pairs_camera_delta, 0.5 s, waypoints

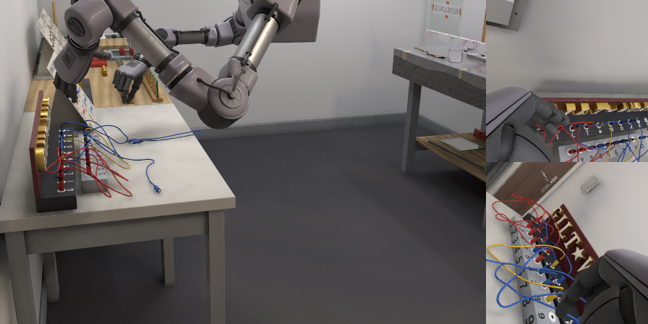R -393 -210 2060, -31 94 12, -34 1 -94, 10, tips 15 29 124, 22 64 125, 5 44 74, -11 40 66, -27 37 60. L -364 -214 1427, 20 14 97, 83 -55 -10, 96, tips 15 12 123, 26 -105 124, 5 -106 125, -16 -106 122, -40 -102 103. Base. Camera 648, 0 -94 -34

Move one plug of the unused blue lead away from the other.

R: position x=+2 y=+3 z=-2 rotation rx=-0.1 ry=+0.0 rz=-0.1 grip=+1 thumb thumb_x=+0 thumb_y=-1 thumb_z=+1 index index_x=+0 index_y=+0 index_z=+0 middle middle_x=+0 middle_y=+0 middle_z=+0 ring ring_x=+0 ring_y=+0 ring_z=+0 little little_x=+0 little_y=+0 little_z=+0 | L: position x=+1 y=+0 z=-3 rotation rx=-0.2 ry=-0.1 rz=+0.0 thumb thumb_x=+0 thumb_y=+0 thumb_z=+0 middle middle_x=+0 middle_y=+0 middle_z=+0 | base forward=+1 left=-43 turn_left=-3.2
